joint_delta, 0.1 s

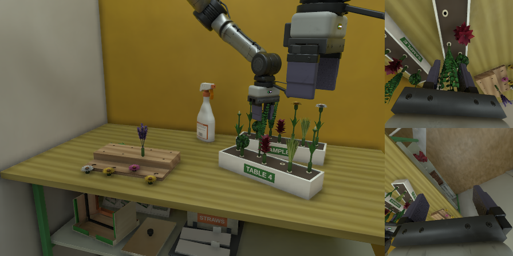R joints 76 -3 -98 50 -96 75 -125, 605 57 387, 0 0 -100, 0 -100 0, 94. L joints -9 62 -26 94 56 -61 -6, 313 500 206, 0 0 -100, -40 -92 0, 36. Torso joints 722. Base. Camera 753 -421 454, -60 74 -28, 78 63 1

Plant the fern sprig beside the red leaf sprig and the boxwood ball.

R500500500501500500500500 L505488494487492503495496 B500500500
